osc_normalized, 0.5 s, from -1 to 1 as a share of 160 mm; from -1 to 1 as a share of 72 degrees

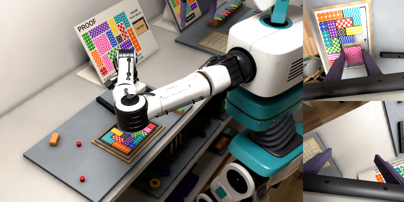R 498 -82 263, 1 1 -100, 26 97 1, 128. L 342 394 82, 0 0 -100, 96 29 0, 48. Base. Camera -518 945 992, 61 -47 -63, -61 -79 0

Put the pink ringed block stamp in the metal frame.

[0.000, 0.000, 0.000, 0.000, 0.000, 0.000, -1.00, 0.001, 0.014, -0.058, 0.000, 0.000, 0.000, 0.42, 0.000, 0.000, 0.000]
